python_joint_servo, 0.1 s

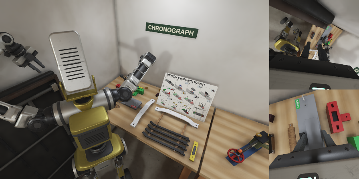R joints -39 126 -5 114 -1 1 -77, 440 -333 87, 50 30 -81, 52 -86 0, 55. L joints -15 130 60 98 148 -92 91, 330 181 503, 15 -38 -91, 64 -66 38, 26. Torso joints 432. Base. Camera -547 -17 886, 72 -34 -61, -43 -90 -1
right.servo_j([-0.688, 2.206, -0.082, 1.994, -0.025, 0.016, -1.337])
right.gripper.move(0.055)
left.servo_j([-0.267, 2.273, 1.052, 1.717, 2.579, -1.599, 1.594])
left.gripper.move(0.026)
torso.move(0.432)
base.move(0.000, 0.000, 0.000)

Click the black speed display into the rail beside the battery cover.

right.servo_j([-0.476, 2.096, -0.213, 2.057, -0.088, -0.018, -1.388])
left.servo_j([-0.267, 2.275, 1.053, 1.718, 2.580, -1.598, 1.596])
